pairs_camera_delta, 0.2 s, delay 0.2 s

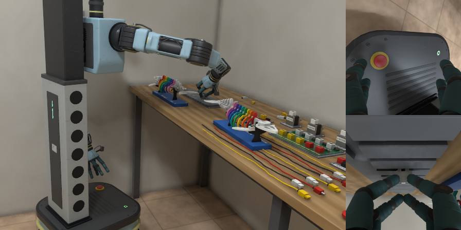R 158 -119 1781, -33 48 81, -91 7 -41, 9, tips 18 -13 130, 19 13 131, -19 7 129, -19 -7 129. L -397 316 1833, 43 90 2, 58 -26 -77, 112, tips 19 66 131, 19 -66 131, -19 -66 131, -19 66 131. Base. Camera 1173, 5 -96 -27

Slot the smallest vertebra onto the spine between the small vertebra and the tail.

R: position x=-1 y=-30 z=-12 rotation rx=-0.3 ry=+0.0 rz=-0.1 grip=-9 thumb thumb_x=+0 thumb_y=+3 thumb_z=-1 index index_x=+0 index_y=-5 index_z=-2 middle middle_x=+0 middle_y=-1 middle_z=+1 ring ring_x=+0 ring_y=+0 ring_z=+0 | L: position x=+0 y=+0 z=+0 | base forward=+0 left=+0 turn_left=+0.0
